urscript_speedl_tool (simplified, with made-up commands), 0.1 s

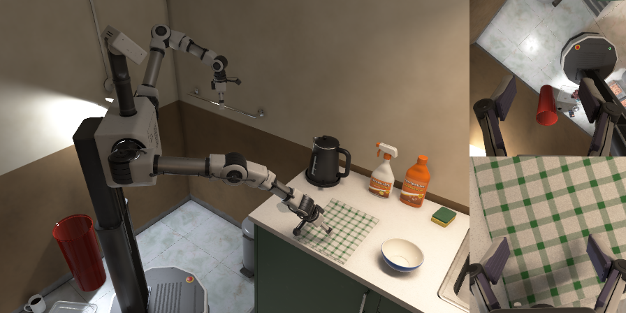R 333 1086 1149, 48 82 32, 55 0 -83, 90. L -95 793 1767, 0 100 0, 6 0 -100, 75. Camera 1128, -2 53 85, 100 3 0

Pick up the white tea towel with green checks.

right: speedl(in_tool([-0.030, 0.000, 0.097, 0.00, 0.00, 0.00]), a=5)
right: rq_move(16)
left: speedl(in_tool([0.000, 0.000, 0.000, 0.00, 0.00, 0.00]), a=5)
left: rq_move(69)
